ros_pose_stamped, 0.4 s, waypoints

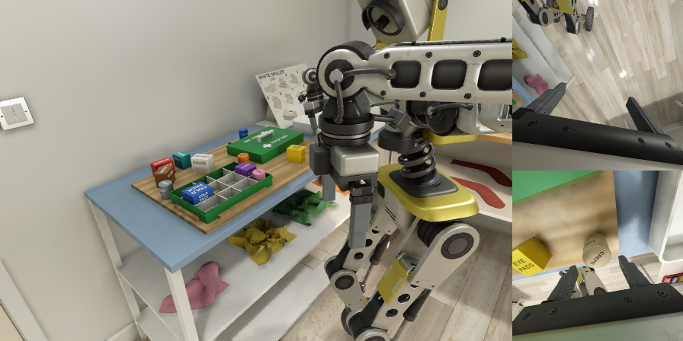R 105 -429 104, -16 18 -97, -76 -65 0, 74. L 305 343 247, 0 0 -100, 0 100 0, 110. Base. Camera 447 716 519, -5 -90 -44, -99 10 -9
right_pose: {position: {x: 0.1048, y: -0.4295, z: 0.1035}, orientation: {x: -0.900, y: 0.418, z: 0.111, w: 0.050}}
right_gripper: {position: 0.0740}
left_pose: {position: {x: 0.3047, y: 0.3432, z: 0.2466}, orientation: {x: 0.000, y: 1.000, z: 0.000, w: 0.000}}
left_gripper: {position: 0.1100}
base: {forward: 0.0000, left: 0.0000, turn_left: 0.000}

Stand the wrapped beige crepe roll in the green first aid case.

right_pose: {position: {x: 0.1058, y: -0.4302, z: 0.0688}, orientation: {x: -0.900, y: 0.418, z: 0.111, w: 0.050}}
left_pose: {position: {x: 0.3047, y: 0.3431, z: 0.2466}, orientation: {x: -0.001, y: 1.000, z: 0.000, w: 0.000}}
